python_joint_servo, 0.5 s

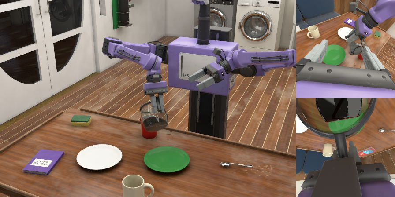R joints 110 37 81 107 71 75 7, 532 -36 209, 36 31 -88, -68 73 -2, 20. L joints 158 73 43 139 89 31 10, 450 102 330, 59 -69 -42, -77 -64 -4, 94. Torso joints 652. Camera 1798 553 897, -81 -41 -41, -44 90 -2
right.servo_j([1.926, 0.652, 1.409, 1.861, 1.247, 1.312, 0.117])
right.gripper.move(0.020)
left.servo_j([2.762, 1.272, 0.754, 2.426, 1.552, 0.547, 0.174])
left.gripper.move(0.094)
torso.move(0.652)

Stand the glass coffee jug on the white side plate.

right.servo_j([1.928, 0.543, 1.389, 1.644, 1.373, 1.420, -0.204])
right.gripper.move(0.000)
left.servo_j([2.763, 1.274, 0.753, 2.427, 1.551, 0.548, 0.174])
